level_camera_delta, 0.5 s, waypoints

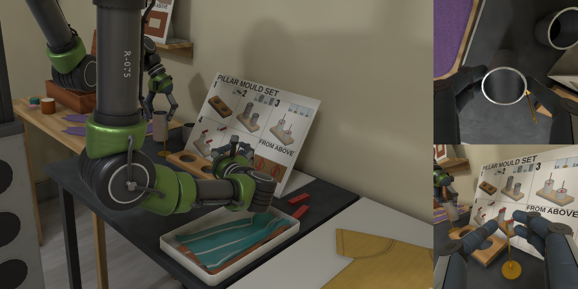R 69 441 1031, 14 0 99, 99 0 -14, 20, tips 0 -19 145, 12 18 147, -12 18 146. L -176 486 1409, 0 100 0, 92 0 -40, 48, tips 0 33 145, 12 -33 146, -12 -33 146. Base. Camera 1394, 2 39 92, 100 -5 0

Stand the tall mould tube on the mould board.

R500500500499500500499t500500501i500500499m500500500 L513477488500502501485t500490498i500508498m500510498
